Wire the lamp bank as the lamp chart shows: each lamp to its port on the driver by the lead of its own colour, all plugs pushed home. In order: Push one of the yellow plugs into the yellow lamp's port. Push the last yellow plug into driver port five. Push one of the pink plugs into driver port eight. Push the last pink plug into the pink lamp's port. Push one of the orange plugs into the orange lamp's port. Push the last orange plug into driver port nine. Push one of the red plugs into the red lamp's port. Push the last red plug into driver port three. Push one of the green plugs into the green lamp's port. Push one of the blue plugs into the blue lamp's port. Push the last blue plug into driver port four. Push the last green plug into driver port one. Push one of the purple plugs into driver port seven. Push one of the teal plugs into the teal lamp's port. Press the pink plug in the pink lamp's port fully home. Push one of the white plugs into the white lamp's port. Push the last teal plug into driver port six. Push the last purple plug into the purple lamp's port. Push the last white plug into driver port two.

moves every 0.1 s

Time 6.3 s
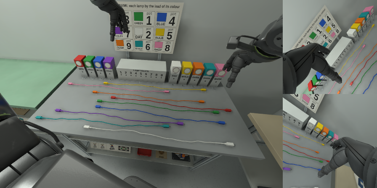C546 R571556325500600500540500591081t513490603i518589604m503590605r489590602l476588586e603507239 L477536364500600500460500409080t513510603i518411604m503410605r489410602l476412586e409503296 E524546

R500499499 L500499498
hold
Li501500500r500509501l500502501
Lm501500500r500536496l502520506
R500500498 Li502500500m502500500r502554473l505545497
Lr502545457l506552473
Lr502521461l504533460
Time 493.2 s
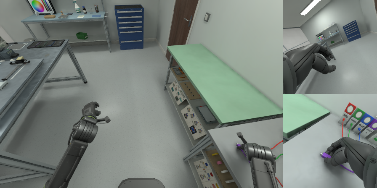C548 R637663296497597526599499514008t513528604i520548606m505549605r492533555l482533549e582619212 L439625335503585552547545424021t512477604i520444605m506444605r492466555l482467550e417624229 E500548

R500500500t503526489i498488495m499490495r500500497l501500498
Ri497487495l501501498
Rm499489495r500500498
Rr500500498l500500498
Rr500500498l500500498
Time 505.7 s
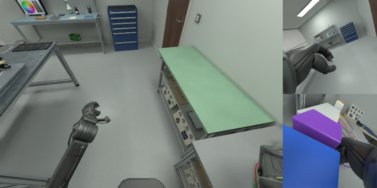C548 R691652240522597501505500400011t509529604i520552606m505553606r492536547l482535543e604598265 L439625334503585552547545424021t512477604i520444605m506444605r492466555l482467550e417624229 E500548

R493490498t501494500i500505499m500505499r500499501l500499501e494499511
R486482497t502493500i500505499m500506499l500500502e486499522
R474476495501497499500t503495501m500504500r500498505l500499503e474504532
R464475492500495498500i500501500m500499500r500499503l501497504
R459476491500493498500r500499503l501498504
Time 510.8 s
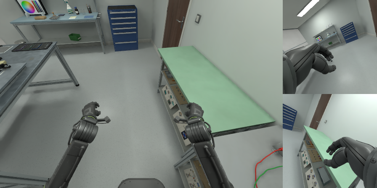C548 R559625333500585553551455573021t512522604i519556605m505556605r492533555l482533550e573626227 L439625334503585552547545424021t512477604i520444605m506444605r492466555l482467550e418624229 E500548

R490499499499495500500
hold
R500499499500499500500
hold
hold
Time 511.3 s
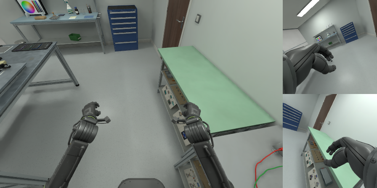C548 R557625333498586552548455576021t512522604i519556605m505556605r492533555l482533550e574626228 L439625334503585552547545424021t512477604i520444605m506444605r492466555l482467550e417624229 E500548

hold
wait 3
B498503497
B491513488
B482526476
R496497496 B474537466
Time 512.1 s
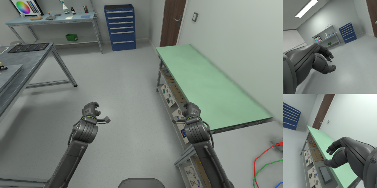C548 R556625332498586551548456576021t512522604i519556605m505556605r492533555l482533550e572625226 L438625333502586552547545424021t512477604i520444605m506444605r492466555l482467550e415624227 E500548

B470543460
B469544459
B472539463
B479529472
B488517484
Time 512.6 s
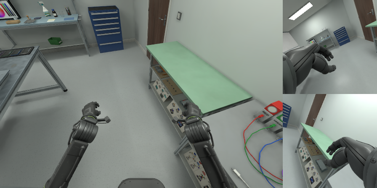C548 R557624334499585552548455575021t512522604i519556605m505556605r492533555l482533550e576626229 L439625335503585552547545424021t512477604i520444605m506444605r492466555l482467550e419624231 E500548

hold
hold
hold
hold
hold
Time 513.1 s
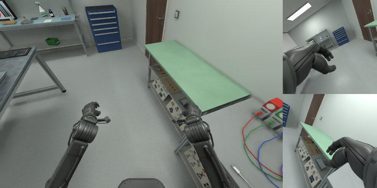C548 R557625333498586552548455576021t512522604i519556605m505556605r492533555l482533550e573626227 L438625334503585552547545424021t512477604i520444605m506444605r492466555l482467550e417624229 E500548

hold
hold
hold
hold
hold
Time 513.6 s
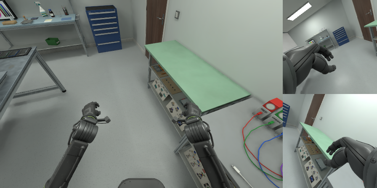C548 R557625333498586552548455576021t512522604i519556605m505556605r492533555l482533550e574626228 L439625334503585552547545424021t512477604i520444605m506444605r492466555l482467550e417624229 E500548

hold
R510502490499502501500
R521505481497504503500
R535509469495507504500
R545510461494508505500
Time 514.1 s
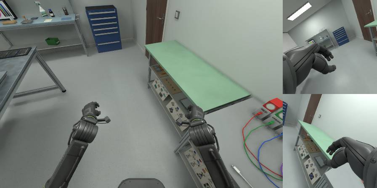C548 R562626329498587549552459575021t512522604i519556605m505556605r492533555l482533550e577624222 L439625334503585552547545424021t512477604i520444605m506444605r492466555l482467550e418624229 E500548

R551512456493509506500
R552512454493510506500e521474451
R552513453493511506500e518470451
R551513452493511506500
R550513450492511506500
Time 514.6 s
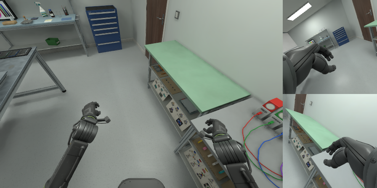C548 R583632310495591541565471571021t512522604i519556605m505556605r492533555l482533550e584613202 L439625335503585552547545424021t512477604i520444605m506444605r492466555l482467550e417624229 E500548

R549513449492510506500
R547513447492511506500
R546514446492511506500
R544514445492511505500e485471460
R542513444493510505500e474480466
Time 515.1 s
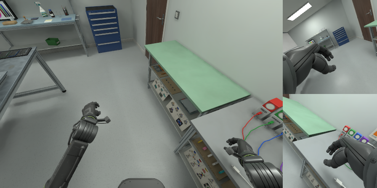C548 R602638289492594532576485563021t512522604i519556605m505556605r492533555l482533550e585599184 L439625335503585552547545424021t512477604i520444605m506444605r492466555l482467550e417624229 E500548

R541513443493510505500e465488471
R540514443493510506500e465493478
R537517446493510505500e469497485
R533521452494509505500e476500491
R523524466495506503500e484503496
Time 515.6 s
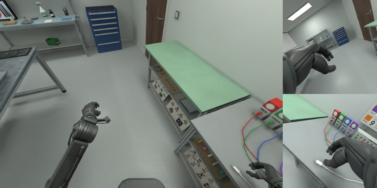C548 R618644266488596525585497553021t512522604i519556605m505556605r492533555l482533550e572595175 L439625335503585552547545424021t512477604i520444605m506444605r492466555l482467550e417624230 E500548

R513524480
R505518492
R502512498
hold
R500503500
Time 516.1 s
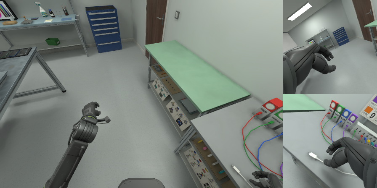C548 R622651261487597522586500550021t512522604i519556605m505556605r492533555l482533550e570597175 L439625335503585552547545424021t512477604i520444605m506444605r492466555l482467550e417624230 E500548

hold
hold
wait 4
R499500501
hold
hold
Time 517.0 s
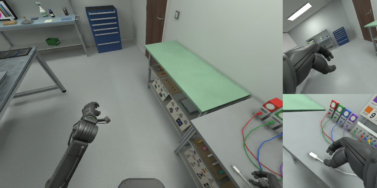C548 R622652261487597522586500550021t512522604i519556605m505556605r492533555l482533550e570597176 L439625335503585552547545424021t512477604i520444605m506444605r492466555l482467550e417624230 E500548

hold
R495505507500501500500
R490512515
R485521522500502501500
R484526524
R488525519
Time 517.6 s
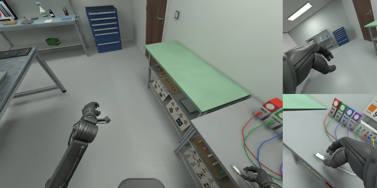C548 R618657267487597523587500549021t512522604i519556605m505556605r492533555l482533550e567604181 L439625335503585552547545424021t512477604i520444605m506444605r492466555l482467550e417624230 E500548

R492521511500501500500
R496514504
hold
hold
hold
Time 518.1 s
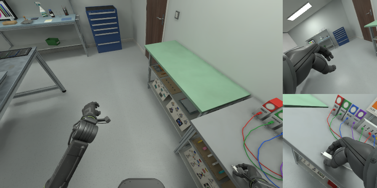C548 R616663270487597523588500548021t512522604i519556605m505556605r492533555l482533550e565608184 L439625335503585552547545424021t512477604i520444605m506444605r492466555l482467550e417624230 E500548

Rt501502500i501498500m500498500
Rt501504500i501495500m500496500
R500500500i500495500
Rt500503501i500495500m500496501
Rt500503501i500495500m500496501
Rt500504500i500495500m500496500
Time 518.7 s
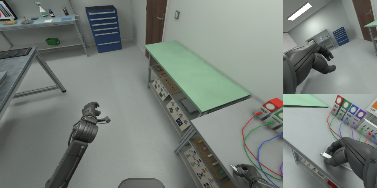C548 R616663270487597523588500548012t513526605i520550606m505551605r492533555l482533550e565608184 L439625335503585552547545424021t512477604i520444605m506444605r492466555l482467550e417624230 E500548

Rt500502500i500494500m500495500
Rt500506498i499497499m500498499
Rt501516495i498493497m499494497r500501498l500500499
Rt503526490i497490495m499491495r500500497l501500498
Rt503527488i497488494m499489494
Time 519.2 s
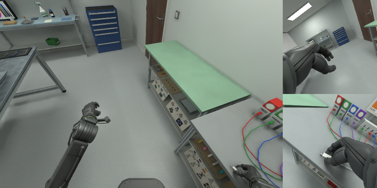C548 R616663270487597523588500548008t512528605i520548606m505549605r492534554l482533549e565608184 L439625335503585552547545424021t512477604i520444605m506444605r492466555l482467550e417624230 E500548

Rt502519493i498491497m500493497r500500498l501500498
Rt502518493i499491496r500500498l500500498
Rr500500498
Ri499490496r500500498l500500498
hold
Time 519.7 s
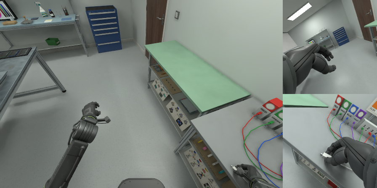C548 R616663270487597523588500548008t513528605i520548605m506549605r492533551l482533546e565608184 L439625335503585552547545424021t512477604i520444605m506444605r492466555l482467550e417624230 E500548

Ri498491497r500500498l500501498
R500495500
R500486500
R500476500m499492496r500501499l500501499
R500469500
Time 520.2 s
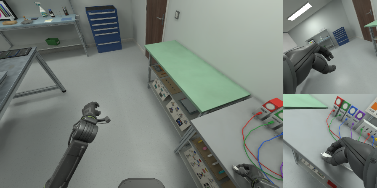C548 R616659270487597523588500548008t513529604i520549605m506550605r492534549l482534544e565607183 L439625335503585552547545424021t512477604i520444605m506444605r492466555l482467550e417624230 E500548

R500468500
R500471500
R500479500r499501499l500501499
R500488500
hold
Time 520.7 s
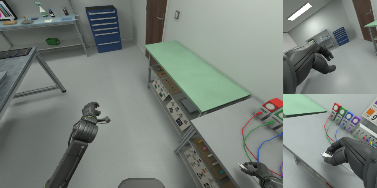C548 R616649270487597523588500548008t513529604i520549606m506549605r492535547l482535543e567605181 L439625335503585552547545424021t512477604i520444605m506444605r492466555l482467550e417624230 E500548

Rr500501499
hold
hold
B501496500
B505485500
B511470500
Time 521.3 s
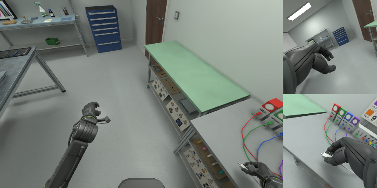C548 R617648270488597523588500548008t513529604i520549606m506549605r492536547l482535542e570605182 L439625335503585552547545424021t512477604i520444605m506444605r492466555l482467550e419624230 E500548

B515458499
B517451499
B517450500
B515456500
B511468500
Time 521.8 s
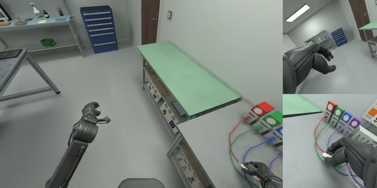C548 R615649270487597523588501548008t513529604i520549606m506549605r492536547l482535542e565604180 L438625334502585552547545424021t512477604i520444605m506444605r492466555l482467550e415624229 E500548

B506483500
hold
R495497498
hold
hold
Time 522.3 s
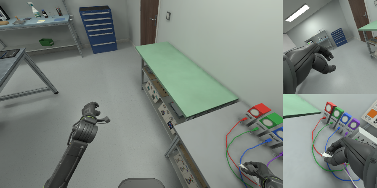C548 R616648270487597523588500548008t513529604i520549606m506549605r492536547l482535542e568604181 L439625335503585552547545424021t512477604i520444605m506444605r492466555l482467550e418624230 E500548

hold
hold
hold
hold
R508499498500505498500
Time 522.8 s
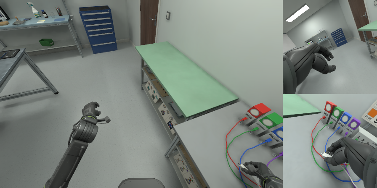C548 R616649270487597523588500548008t513529604i520549606m506549605r492536547l482535542e567604181 L439625335503585552547545424021t512477604i520444605m506444605r492466555l482467550e417624230 E500548

R520499497501510497500
R533498495502516495500
R541498494502520494500
R545498492502523493500t503520493i498489496m499491496e499519521
R546498491501525493500t503522491i498488495m499490495e508513518
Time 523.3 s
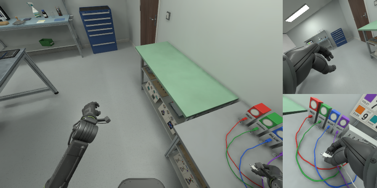C548 R629648268498596526596494529008t513529604i520549606m505549605r492536547l482535542e566610187 L439625335503585552547545424021t512477604i520444605m506444605r492466555l482467550e417624230 E500548

R545498490501525493500t503524489i497486494m499488494e516506514
R544497489501526493500e517506515
R542498487501526493500i497487494
R540498485500526494500t503524490m499489495
R536498484500526495500
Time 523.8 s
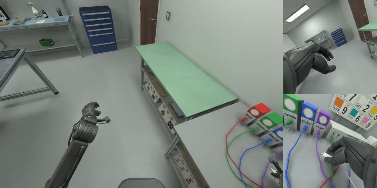C548 R647648263516596525599486493007t513529604i519549605m505549605r492536547l482535542e571614194 L439625335503585552547545424021t512477604i520444605m506444605r492466555l482467550e417624230 E500548

R533498483499526496500
R530499482499526497500
R527499482499526498500
R523500483500526499500
R519499483500526500500e503514537
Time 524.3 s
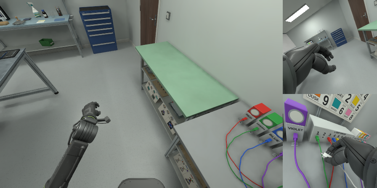C548 R660647256526595517589482459007t513529604i519549605m504548605r492536547l482535542e573620205 L439625335503585552547545424021t512477604i520444605m506444605r492466555l482467550e417624229 E500548

R515499485501526501500e500515543
R512499486502526502500e492520560
R511499489502526503500e489519577
R510501492503526504500e491513586
R510502497504525504500t502524489m501490495e499502586
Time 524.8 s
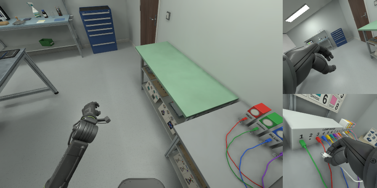C548 R666647250528595510569487429007t513528604i519549605m504548605r492536547l482535542e571627230 L439625335503585552547545424021t512477604i520444605m506444605r492466555l482467550e417624230 E500548

R510503500505525504500e506493579
R511502503505525505500e513486571
R511502504506524505500e518481562
R510501504505520504500e518480549
R507500503504515503500e515483535
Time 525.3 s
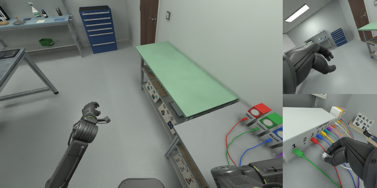C548 R671648251525596509542497409007t513529604i519548605m506549605r492536547l482535542e576622258 L439625334503585552547545424021t512477604i520444605m506444605r492466555l482467550e417624229 E500548

R504499502502509502500e510488520
Rt501521492i499489496m499491496
Rt500517494i499491497m499493497
hold
hold
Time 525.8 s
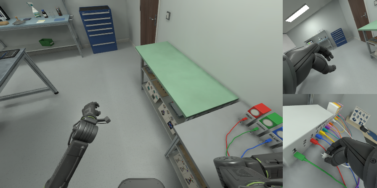C548 R672649252524597509535500406008t512528604i520548605m505549605r492536547l482535542e578619263 L439625334503585552547545424021t512477604i520444605m506444605r492466555l482467550e417624229 E500548

Rm499492496
hold
R499499498
hold
hold
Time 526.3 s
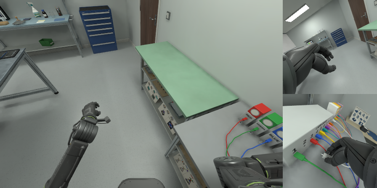C548 R672648251524597509535500406008t511528604i520548605m505549605r492536547l482535542e578619263 L439625334503585552547545424021t512477604i520444605m506444605r492466555l482467550e417624229 E500548

hold
hold
Rt503518494
hold
hold
hold
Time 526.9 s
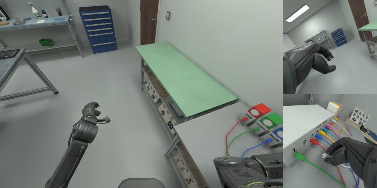C548 R672648251524597509535500406008t512528605i520548605m505549605r492536547l482535542e578619263 L439625334503585552547545424021t512477604i520444605m506444605r492466555l482467550e417624229 E500548

R509503501500502500500e510493507
R519508504500504500500e520485513
R527510506500505501500e528478517
R529509508500505501500t502520492i498490496m500491496e531474516
R526506508t503523491i498489495m500490495e529475514
